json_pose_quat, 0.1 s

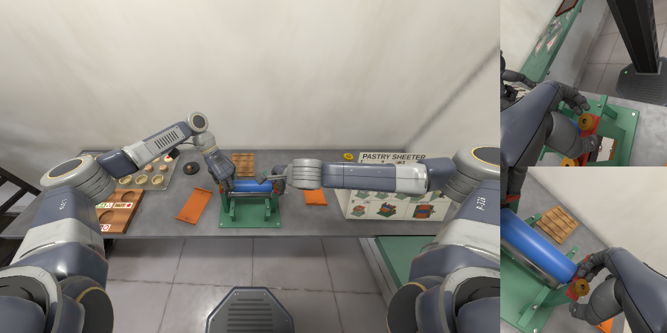R 469 -103 1018, 0 0 -100, 99 11 0, 40, tips 15 19 125, 24 74 125, 6 74 125, -10 41 65, -22 40 58. L 472 104 1018, 0 0 -100, 69 72 1, 40, tips 15 -20 124, 24 -75 126, 7 -74 125, -10 -40 64, -21 -39 57. Base. Head 0 48. Camera 113 0 1528, 67 0 -75, 0 -100 0
{"right": {"position": [0.469, -0.103, 1.018], "rotation": [0.001, -0.666, -0.746, 0.001], "gripper": 0.040, "thumb": [0.015, 0.019, 0.125], "index": [0.024, 0.074, 0.125], "middle": [0.006, 0.074, 0.125], "ring": [-0.010, 0.041, 0.065], "little": [-0.022, 0.040, 0.058]}, "left": {"position": [0.472, 0.104, 1.018], "rotation": [0.000, 0.371, 0.929, 0.003], "gripper": 0.040, "thumb": [0.015, -0.020, 0.124], "index": [0.024, -0.075, 0.126], "middle": [0.007, -0.074, 0.125], "ring": [-0.010, -0.040, 0.064], "little": [-0.021, -0.039, 0.057]}, "base": [0.000, 0.000, 0.000], "head": [0.002, 0.839]}

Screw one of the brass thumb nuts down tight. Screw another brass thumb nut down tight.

{"right": {"rotation": [0.001, -0.515, -0.857, 0.001], "thumb": [0.015, 0.020, 0.124], "middle": [0.006, 0.075, 0.125]}, "left": {"position": [0.472, 0.105, 1.018], "rotation": [0.001, 0.195, 0.981, -0.001], "thumb": [0.015, -0.020, 0.125], "ring": [-0.010, -0.040, 0.066], "little": [-0.021, -0.039, 0.059]}}
